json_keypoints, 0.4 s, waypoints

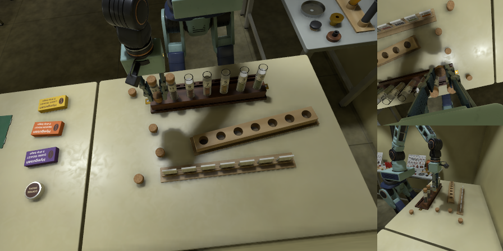R 479 -181 185, 1 0 -100, 0 -100 0, 31. Base. Camera 868 -79 728, -44 -3 -90, 10 99 -8
{"arm": {"points": [477.4, -180.9, 305.5, 478.7, -155.7, 185.5, 478.7, -206.2, 185.5]}, "base": [0.0, 0.0, 0.000]}

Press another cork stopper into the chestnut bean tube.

{"arm": {"points": [425.0, -107.4, 339.8, 424.9, -96.7, 219.9, 424.9, -116.7, 219.8]}}
